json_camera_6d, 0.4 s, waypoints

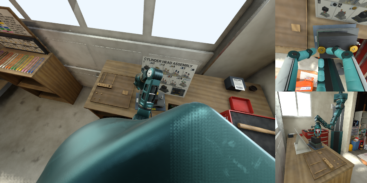R 29 -10 746, 0 48 88, 82 50 -28, 33, tips 0 -25 152, 22 13 152, -21 12 152. Base. Head -39 61. Camera 1711, 0 -48 -88
{"arm": {"position": [0.029, -0.010, 0.746], "rotation": [0.570, -0.722, 0.393, 0.822, 0.499, -0.275], "gripper": 0.033, "thumb": [0.000, -0.025, 0.152], "index": [0.022, 0.013, 0.152], "middle": [-0.021, 0.012, 0.152]}, "base": [0.000, 0.000, 0.000], "head": [-0.687, 1.070]}

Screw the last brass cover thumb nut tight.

{"arm": {"position": [0.031, 0.006, 0.770], "rotation": [0.569, -0.721, 0.396, 0.822, 0.498, -0.276], "gripper": 0.033, "thumb": [0.000, -0.025, 0.152], "index": [0.022, 0.013, 0.152], "middle": [-0.021, 0.012, 0.152]}, "base": [0.000, 0.000, 0.000], "head": [-0.687, 1.070]}
